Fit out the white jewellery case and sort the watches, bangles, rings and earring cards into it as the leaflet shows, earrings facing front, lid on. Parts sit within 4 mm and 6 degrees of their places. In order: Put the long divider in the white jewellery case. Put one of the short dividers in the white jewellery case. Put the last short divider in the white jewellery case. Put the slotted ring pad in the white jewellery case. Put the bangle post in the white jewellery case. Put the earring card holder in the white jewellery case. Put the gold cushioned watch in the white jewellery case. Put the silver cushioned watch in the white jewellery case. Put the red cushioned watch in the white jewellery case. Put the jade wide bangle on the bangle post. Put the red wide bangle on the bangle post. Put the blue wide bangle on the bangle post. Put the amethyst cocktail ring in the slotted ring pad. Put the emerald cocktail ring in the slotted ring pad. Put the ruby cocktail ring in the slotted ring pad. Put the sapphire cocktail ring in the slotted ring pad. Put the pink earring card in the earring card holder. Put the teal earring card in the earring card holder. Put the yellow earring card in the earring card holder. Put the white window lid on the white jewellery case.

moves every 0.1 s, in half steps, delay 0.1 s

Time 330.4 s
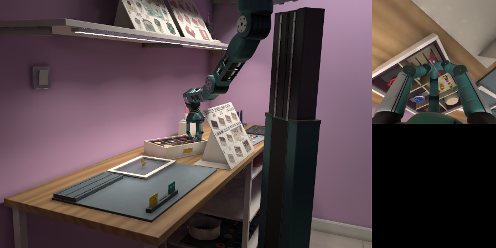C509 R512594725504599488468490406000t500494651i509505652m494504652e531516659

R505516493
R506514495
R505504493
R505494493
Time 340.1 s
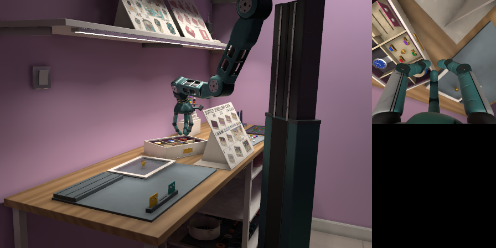C509 R493578687504599490476491403018t500483653i515509653m486508652e534517628

R462506390502492501500
R467506389500490500500
R473504388500490500500
R479504387502490501500
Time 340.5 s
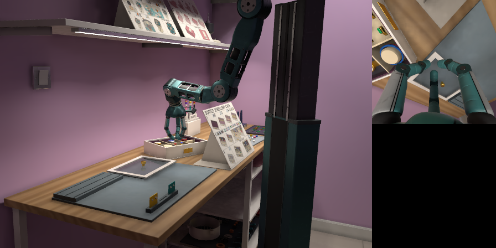C509 R485579664504600492483493402018t500483653i515509653m486508652e537521616

R484504386502490501500
R490504385499490502500
R495504384499492502500
R500504385500492500500
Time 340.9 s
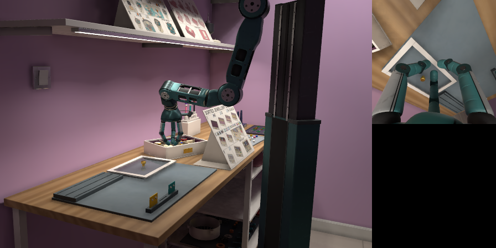C509 R482580640504600494490495401018t500483653i515509653m486508652e543523608

R502504385500490500500
R503504385500490500500
R503504385500492500500
R501502384499492502500
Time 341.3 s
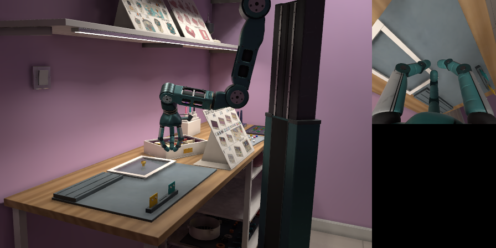C509 R483581616504600497496497400018t500483653i515509653m486508652e546523603

R501504384499492502500
R502504385499492502500
R504504383499490502500
R504502383498490503500
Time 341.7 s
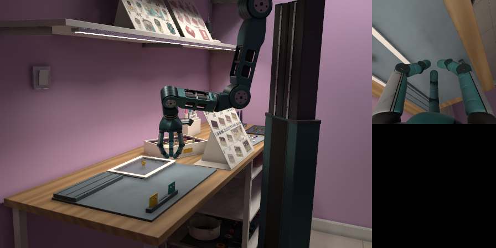C509 R483581595503600498501498400018t500483653i515509653m486508652e544523600

R502502385497488505500
R502506389495488507500
R502518406497494500500
R500532430502500494500
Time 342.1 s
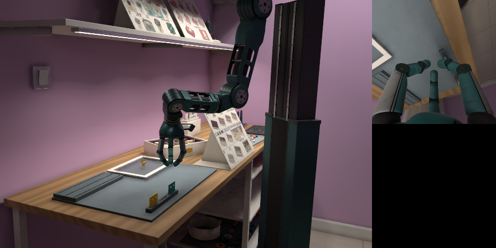C509 R484583568499600497511497401018t500483653i515509653m486508652e539521590

R499544460503502492500
R499546484
R500530497
hold
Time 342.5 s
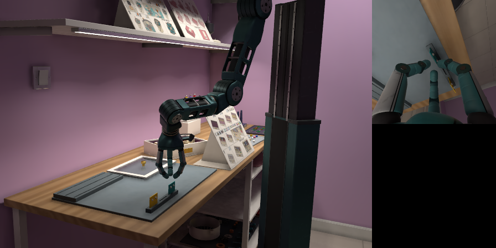C509 R484591561503600499509499400018t500483653i515509653m486508652e534518585

hold
hold
hold
R499514502
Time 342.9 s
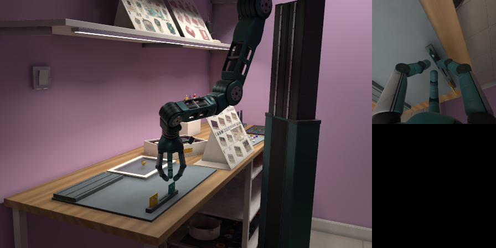C509 R484592561502600498509498400018t500483653i515509653m486508652e534518585

R499524504502500501500
R502528504
R502522501
R502514501
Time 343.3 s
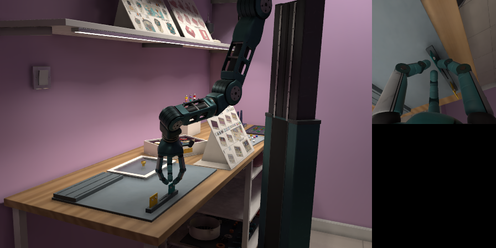C509 R484596562502600499509499400018t500483653i515509653m486508652e533518584

hold
hold
hold
Rt500505500i495497500m504498500
hold
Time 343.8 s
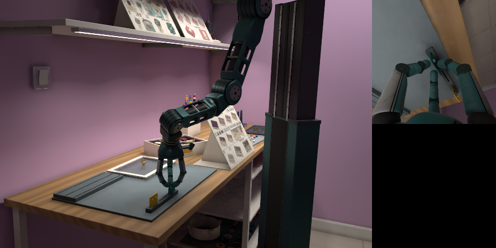C509 R484597562502600499509499400016t500483653i514508653m486508652e533518584

Rt500505500i495497500m504497500
Rt500505500i494497499m505497500
Rt500505500i495497499
Rt500505500i499499500m505497500
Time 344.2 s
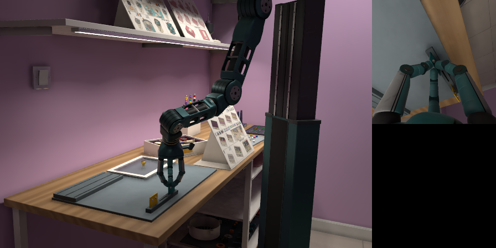C509 R484597562502600499509499400005t500490653i509505653m491505653e533518584

Rt500500499m505497499
Rt500504497i492496495m506497496
Rt500508495i486492492m510495493
Rt500512494i483490490m513492490
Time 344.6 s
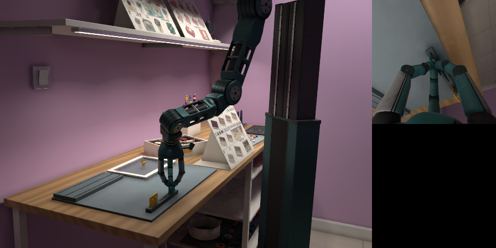C509 R484597562502600499509499400001t500492652i509505653m493504652e533518584

Ri484491491
Rt500510495
Rt500509495
Rm512493492
Ri485491490
R498490499
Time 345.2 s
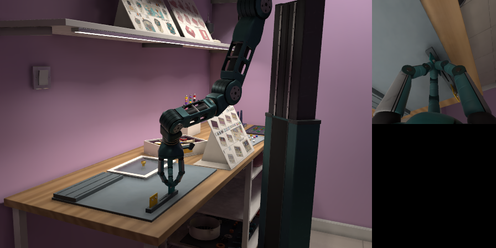C509 R484597562502600499509499400000t500493652i509505653m494504652e533518584

R498472499
R500452503
R501434508498498503500
R502426526493496510500
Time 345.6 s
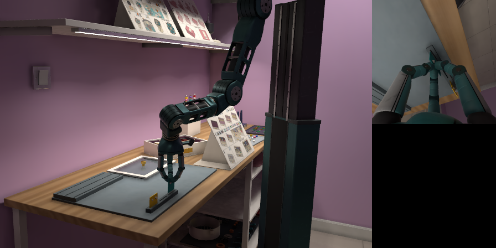C509 R484592562502600499510499400000t500493651i509505653m494504652e535519585

R501426552491492516500
R498438577495494514500
R496458597503502507500
R490478608507510497500
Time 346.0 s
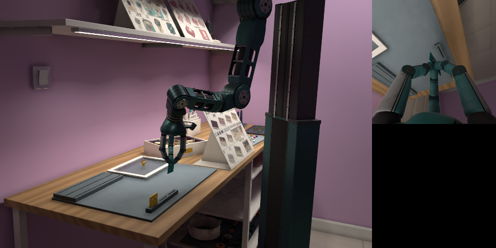C509 R484577571493600494514495401000t500493651i509505653m494504652e544522594

R485492612508516489500
R484498613506518487500
R485500612504516491500
R487500613503512495500
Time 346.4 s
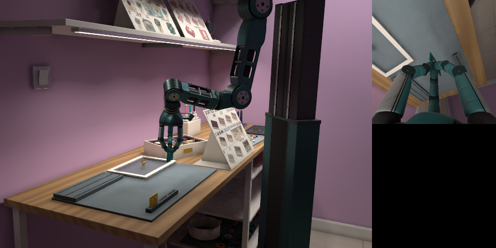C509 R482574594498600498504498400000t500493651i509505653m494504652e545523599

R489498614504510498500
R490498615504508501500
R490498615503508502500
R491498614502508501500
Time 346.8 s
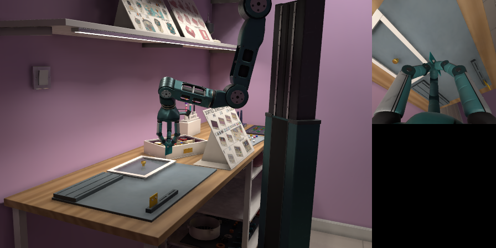C509 R479574618501600499496499400000t500493651i509505653m494504652e544523604

R494498613502508501500
R499498614503508502500
R503500614503508502500
R507498615503508502500
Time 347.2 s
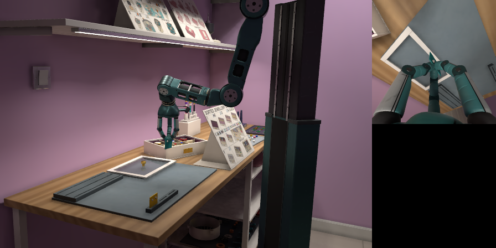C509 R479573644500600500490500401000t500493651i509505653m494504652e540522610

R513498614503510502500
R519498613503510502500
R523498611503510502500
R528498610504508501500
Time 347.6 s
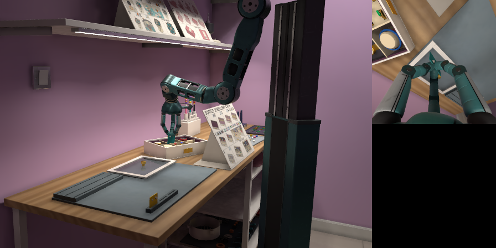C509 R481573665499600500484500401000t500493651i509505653m494504652e537521616

R534496609503508500500
R539498608502510501500
R543498606503510502500
R545498603503508502500
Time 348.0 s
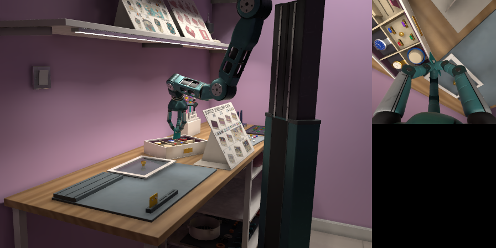C509 R490573691498600501476501403000t500493651i509505653m494504652e534517629

R545496603502508501500
R547496604503508500500
R545496603503508500500
R541496599502508501500
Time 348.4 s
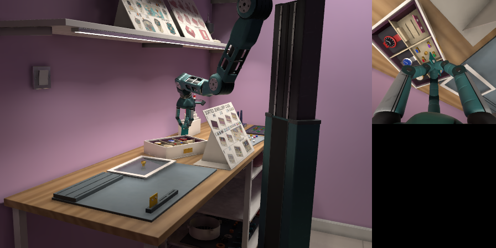C509 R498572710497600502471501404000t500493651i509505653m494504652e534513638

R533496596503506502500
R525502576504504501500
R514512549503504500500
R506516523
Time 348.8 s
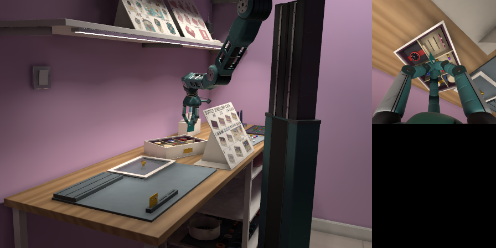C509 R506573730497600503467502406000t500493651i509505653m494504652e532502655

hold
hold
hold
hold
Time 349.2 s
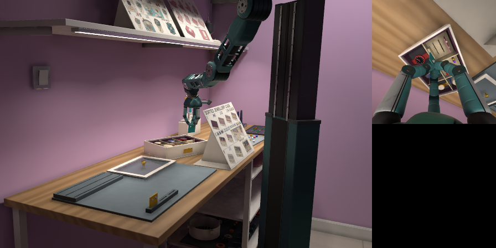C509 R506574732497600504466503406000t500493651i509505653m494504652e531501657

hold
R500510500e500510500
R500526500e500526500
R500542500e500540500
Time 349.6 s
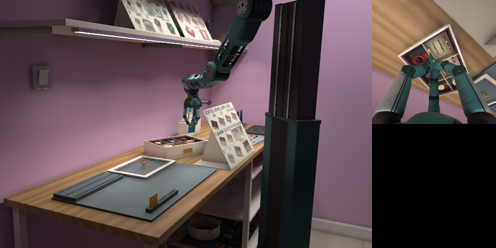C509 R506576732497600504466503406000t500493651i509505653m494504652e531503657

R500550500e499544502
R500554500e498542503
R500548500e499542502
R500542500e500544500
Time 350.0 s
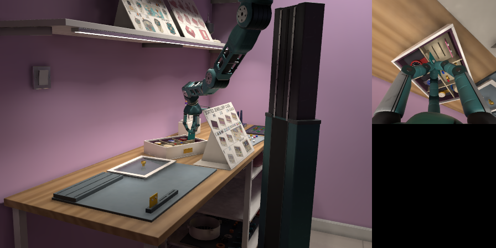C509 R506587732497600504466503406000t500493651i509505653m494504652e531512657

R500530500e503548495
Re503532495
hold
hold
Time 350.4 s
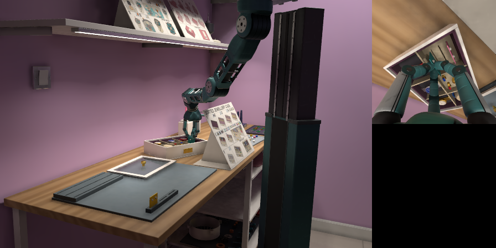C509 R506591732497600504466503406000t500493651i509505653m494504652e532519656

hold
hold
hold
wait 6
R500504500498502496500
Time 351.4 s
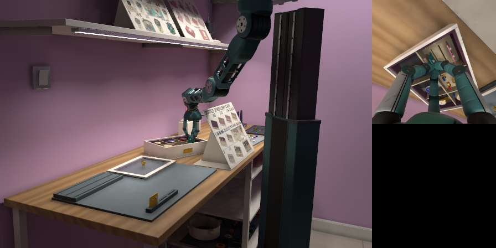C509 R506591732497600504466503406000t500493651i509505653m494504652e532518656

R501508498496502492500
R500512500
R500516500
R501516498
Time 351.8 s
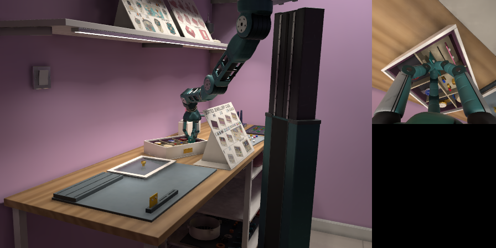C509 R507594732500600502465502406000t500493651i509505653m494504652e529515659

R500514500
R500510500
hold
hold
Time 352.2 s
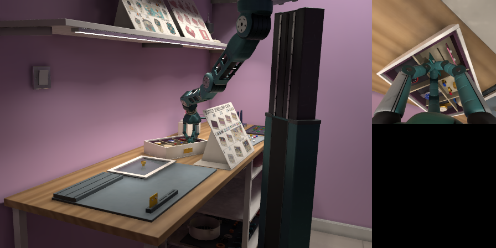C509 R507596732500600502465502406000t500493651i509505653m494504652e529513661

hold
hold
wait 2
R501500498
hold
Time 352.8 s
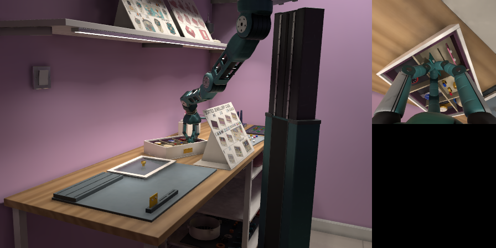C509 R507596732500600502465502406000t500493651i509505653m494504652e529513660

hold
hold
hold
hold
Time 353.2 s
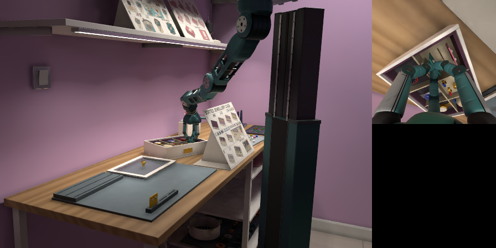C509 R507596732500600502465502406000t500493651i509505653m494504652e529514660

Rt500508496i487492492m511494493
Rt500502498i493496495m504498496
Rt500495500i501501499m497502500
Rt500493501i504502500m494503501
Rt500493502m494504502
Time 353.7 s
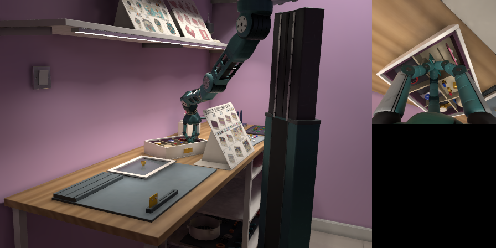C509 R507596732500600502465502406002t500491651i509505652m493504651e529514660

Rt500496501i503502500m494503501
R500498500i501501500
hold
Rm498501501
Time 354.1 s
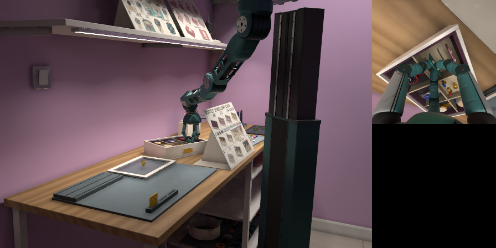C509 R507596732501600502465502406013t500485652i513507653m487507652e529514660

hold
hold
Rt500497500i502501500m496502501
R500498500t500496500m496503501
R500496500t500497500
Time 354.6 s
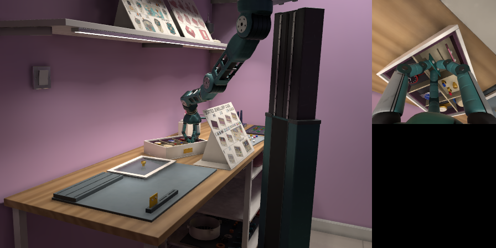C509 R507596732501600502465502406015t500484652i514508653m486508652e529514660

R499492502m496502501
R499490502
R499484502
R501470498t500501500
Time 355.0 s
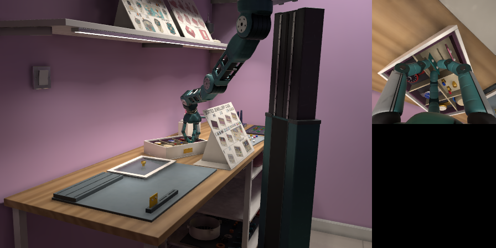C509 R507594732500600502465502406020t500482652i515509653m483510653e530515659

R496454495m501499500
R486448478498498499500m502499499
R469450461498496499500m503498499
R447470443498496499500
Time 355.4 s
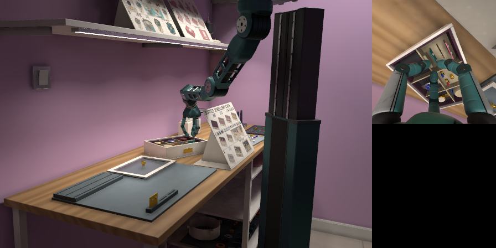C509 R505585729501600502466502406019t500483652i515509653m483510653e530520653

R425488433498496499500
R414498430498496499500
R410500433500494500500
R410500433499494502500
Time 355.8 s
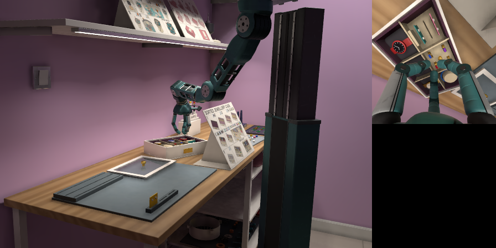C509 R491582718501600502469502405018t500483652i515509653m485509652e525522647

R410500433497494500500
R413500429497494500500
R416500424500494500500
R422500419500494500500
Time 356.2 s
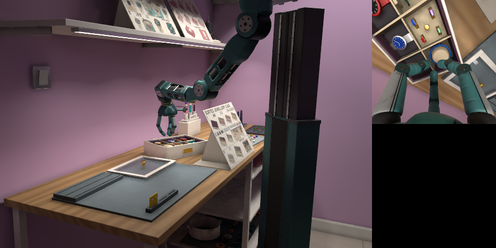C509 R473582703501600501473501404018t500483652i515509653m485509652e517521642

R430500412500494500500
R443500407497494500500
R452500401497492500500
R464500394497492500500
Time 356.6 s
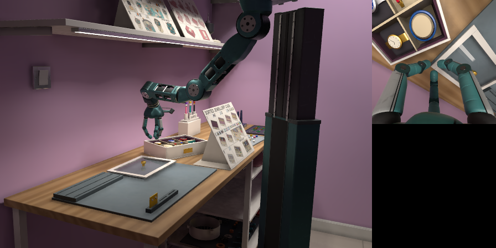C509 R457582683501600501478501402018t500483652i515509653m485509652e509521631

R475500392498492499500
R489500390498492499500
R496500390500492500500
R505500389497492500500
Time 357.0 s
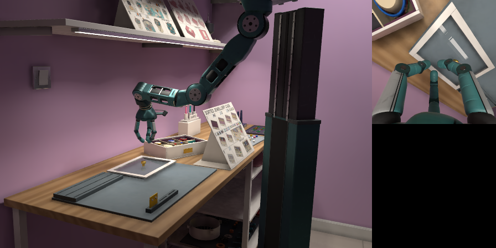C509 R452582660501600501484501401018t500483652i515509653m485509652e512526619

R512500389497494500500
R518500391498494499500
R521500390498494499500
R523500390498492499500
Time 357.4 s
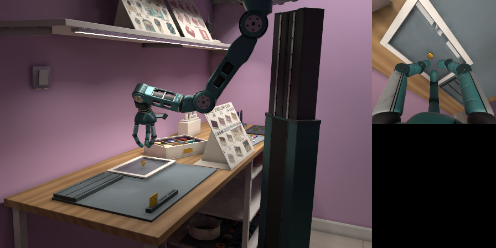C509 R455582636501600501489501401018t500483652i515509653m485509652e518531609

R525500391498492499500
R527500392498494499500
R527500392497494500500
R528500393498488506500
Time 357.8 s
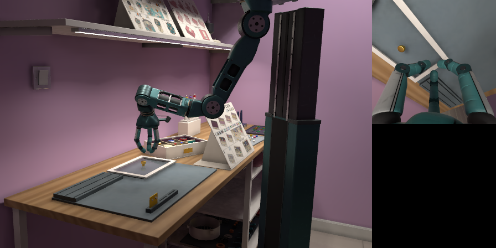C509 R460582613501600501493501400018t500483652i515509653m485509652e524534600

R528500393498482510500
R528500393497480515500
R527500392494480515500
R525502391492482514500
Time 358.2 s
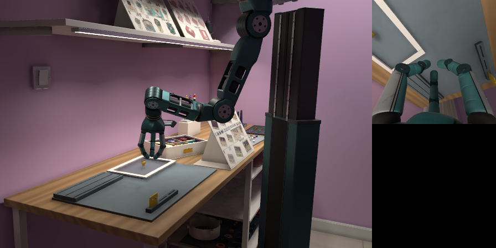C509 R466582590492600499506500400018t500483652i515509653m485509652e533537594

R521500390491482513500
R518500391490484510500
R513500390489486509500
R512500389488488504500
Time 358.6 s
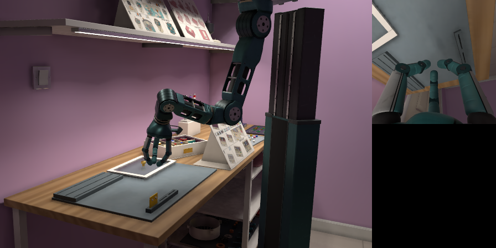C509 R469582567484598492518495402018t500483652i515509653m485509652e536537589

R509500389489490502500
R502500389491494499500
R498502394492498494500
R495512413499504487500
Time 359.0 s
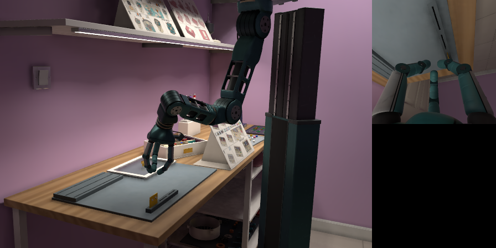C509 R471582546483597486524490403018t500483652i515509653m485509652e533535581

R493526437505510482500
R494528464513516478500
R497526483519516477500
R498526496517512483500
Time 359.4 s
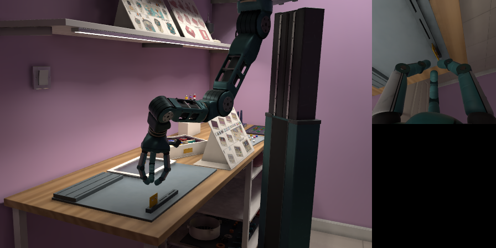C509 R470587532496600492514493401018t500483652i515509653m485509652e519521564

R500526500510508490500
R502518501503504495500
hold
hold
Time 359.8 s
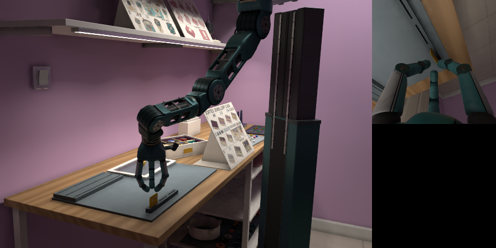C509 R470591532503600499509498400018t500483652i515509653m485509652e515515560

hold
hold
hold
R502514501502500501500
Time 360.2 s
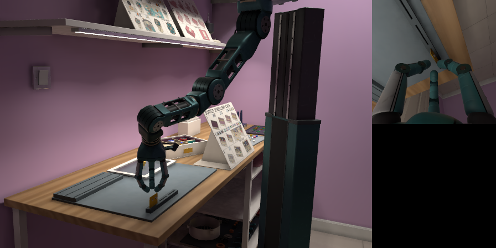C509 R470591532503600498509498400018t500483652i515509653m485509652e515515560

R504526501
R503530500
R500526500
R500514500
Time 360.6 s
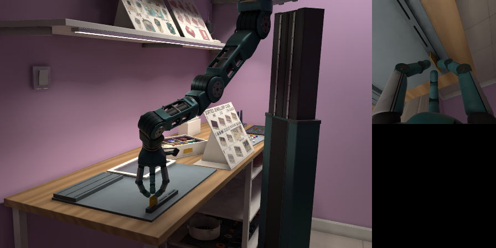C509 R470597532502600499509499400018t500483652i515509653m485509652e513512558

hold
hold
Rt500502500i497498500m502499500
Rt500505500i495497500m504498500
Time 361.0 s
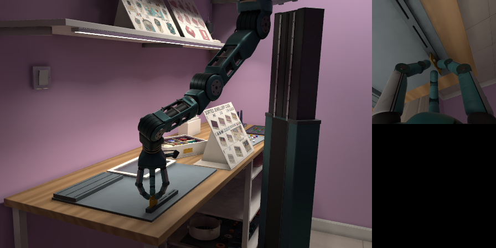C509 R471597532502600499509499400017t500483652i514508653m486508652e513512558

hold
Rt500505500i495497500m504498500
Rt500505500i495497500m504498500
Rt500505500i495497500m504498500
